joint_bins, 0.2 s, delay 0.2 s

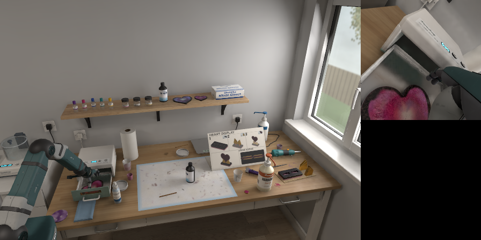R joints -74 49 97 -4 -7, 223 603 48, 8 -1 -100, 18 98 1, 96, tips 15 -30 112, 21 123 112, 4 125 112. Torso joints 611. Base. Camera 597 -737 1121, 13 89 -45, 99 -15 -2

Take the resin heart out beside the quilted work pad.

128 130 127 126 128 255 128 127 127 128 127 129 128 126 130 128 128 128 128
